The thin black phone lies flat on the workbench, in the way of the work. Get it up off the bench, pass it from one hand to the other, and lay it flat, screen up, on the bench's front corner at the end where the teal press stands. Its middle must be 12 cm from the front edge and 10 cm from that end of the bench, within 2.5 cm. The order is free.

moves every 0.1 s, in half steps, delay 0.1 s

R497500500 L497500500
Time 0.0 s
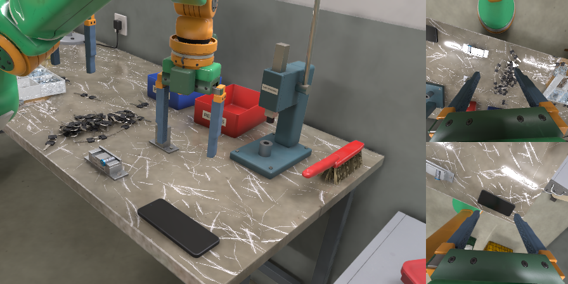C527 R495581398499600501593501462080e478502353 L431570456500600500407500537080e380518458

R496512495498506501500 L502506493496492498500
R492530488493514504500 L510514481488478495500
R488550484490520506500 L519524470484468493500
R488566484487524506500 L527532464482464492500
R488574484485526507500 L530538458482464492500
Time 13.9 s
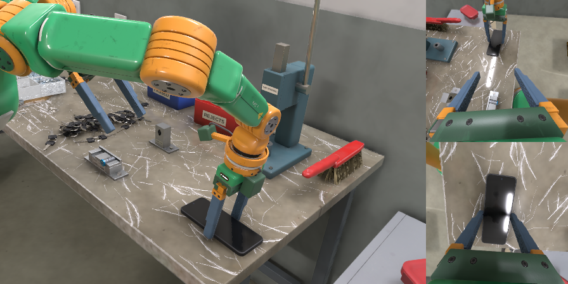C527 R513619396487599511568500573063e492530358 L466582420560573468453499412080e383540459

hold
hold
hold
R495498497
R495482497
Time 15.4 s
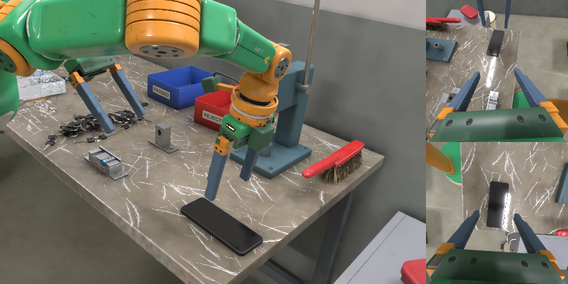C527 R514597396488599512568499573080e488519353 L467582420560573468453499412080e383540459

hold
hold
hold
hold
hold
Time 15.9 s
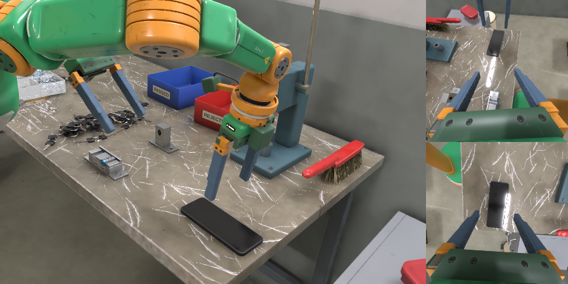C527 R514597396488598512568499573080e488519353 L467582420560573468453499412080e383540459

hold
hold
hold
hold
hold
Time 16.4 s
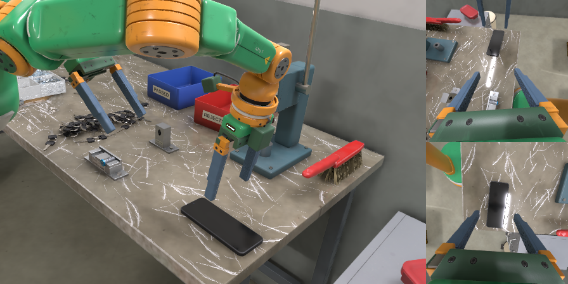C527 R514597396488598512568499573080e488519353 L467582420560573468453499412080e383540459

done
